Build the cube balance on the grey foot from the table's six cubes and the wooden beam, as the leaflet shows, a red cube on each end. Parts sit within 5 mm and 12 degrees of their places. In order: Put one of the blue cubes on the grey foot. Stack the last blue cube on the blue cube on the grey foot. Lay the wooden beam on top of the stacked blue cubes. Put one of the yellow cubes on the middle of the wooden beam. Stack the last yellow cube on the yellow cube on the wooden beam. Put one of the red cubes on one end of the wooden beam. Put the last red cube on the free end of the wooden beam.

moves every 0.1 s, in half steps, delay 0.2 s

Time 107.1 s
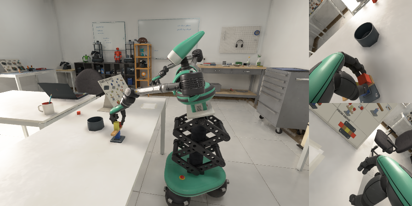C519 R503587648500600500402500519060t515509624i524584625m506585625r490540566l479539559e604505640 L445596461500600500598500479020t514472624i524438625m506438626r490457556l478458551e538528411

hold
hold
L500498500
L500496500
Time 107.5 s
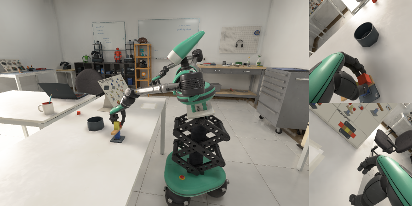C519 R503587648500600500402500519060t515509624i524584625m506585625r490540566l479539559e604505640 L445596461500600500598500479020t514472624i524438625m506438626r490457556l478458551e538528411

hold
hold
L500498500
hold
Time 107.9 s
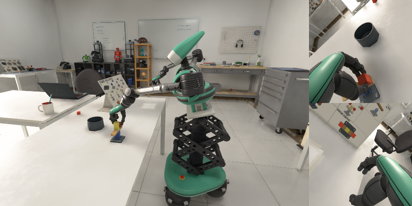C519 R503587648500600500402500519060t515509624i524584625m506585625r490540566l479539559e604505640 L445596461500600500598500479020t514472624i524438625m506438626r490457556l478458551e538528411

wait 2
Lt501494499i499503499m500503499
Lt501500500i500501500m500501500
Lt500501500i500499500m500499500
Lt500501500i500498500m500498500
Lt500501500i500497500m500497500
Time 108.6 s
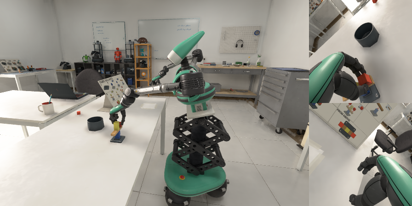C519 R503587648500600500402500519060t515509624i524584625m506585625r490540566l479539559e604505640 L445596461500600500598500479022t515474625i524437625m507437626r490457556l478458551e538528411

Lt500502500i500497500m500497500
Lt500508500i500491500m500491500r500502504l500501503
Lt500512500i500487500m500486499r500501504
Lt500515500i500484500m500484499r500502507l501502506
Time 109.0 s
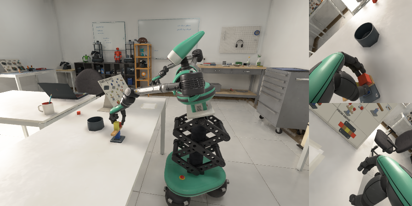C519 R503587648500600500402500519060t515509624i524584625m506585625r490540566l479539559e604505640 L445596461500600500598500479027t515476625i524433625m507434626r490457556l478458551e538528411

Lt500509500
Lr500500503l500500503
Li499498500r500500502l500500502
Lr500500502
